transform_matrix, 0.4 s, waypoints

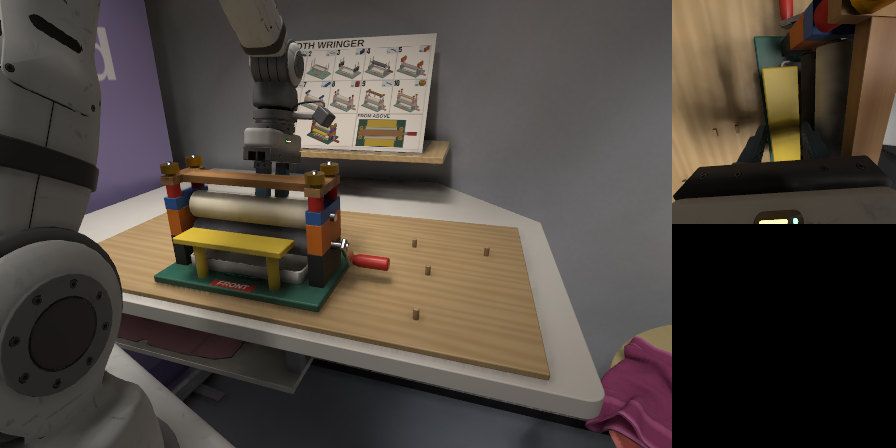R 443 173 98, -23 -8 -97, -91 -32 25, 49. Camera 41 -282 299, 73 58 -36, 62 -79 -2
matrix: 0.335 -0.913 -0.232 0.443 -0.942 -0.324 -0.084 0.173 0.001 0.246 -0.969 0.098; gripper: 0.049

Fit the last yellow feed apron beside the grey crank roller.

matrix: 0.335 -0.914 -0.228 0.457 -0.942 -0.325 -0.080 0.178 -0.001 0.242 -0.970 0.206
